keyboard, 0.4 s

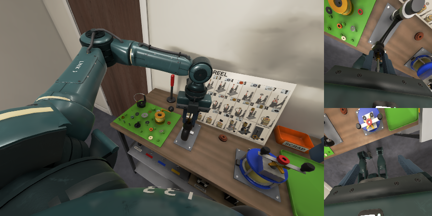R 296 167 52, 0 100 0, 80 0 -60, 110. L 110 332 316, 0 100 0, 97 0 -24, 26. Base. Head 37 40. Camera 484, 0 64 77, 100 0 0

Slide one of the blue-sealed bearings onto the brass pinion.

L> a1 r20
